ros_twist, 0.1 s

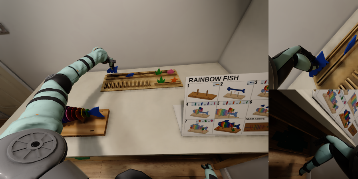R 321 -159 675, 0 0 -100, 100 0 0, 81, tips 13 -11 103, 18 88 105, 3 89 106. L 646 560 876, 5 2 -100, -90 -43 -6, 1, tips 13 -32 105, 18 -45 106, 4 -45 105. Base. Head 30 37. Camera 159 45 1324, 57 40 -72, 49 -87 -9

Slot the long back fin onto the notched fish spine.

right_twist: {linear: {x: 0.000, y: 0.000, z: 0.000}, angular: {x: 0.00, y: 0.00, z: 0.00}}
right_gripper: {position: 0.081}
right_thumb: {thumb_x: 0.000, thumb_y: 0.000, thumb_z: 0.000}
right_index: {index_x: 0.000, index_y: 0.000, index_z: 0.000}
right_middle: {middle_x: 0.000, middle_y: 0.000, middle_z: 0.000}
left_twist: {linear: {x: 0.001, y: 0.002, z: 0.028}, angular: {x: 0.00, y: 0.00, z: -0.04}}
left_gripper: {position: 0.000}
left_thumb: {thumb_x: 0.000, thumb_y: 0.000, thumb_z: 0.000}
left_index: {index_x: 0.000, index_y: 0.000, index_z: 0.000}
left_middle: {middle_x: 0.000, middle_y: 0.000, middle_z: 0.000}
cmd_vel: {linear: {x: 0.000, y: 0.000}, angular: {z: 0.00}}
head: {pan: 0.00, tilt: 0.00}
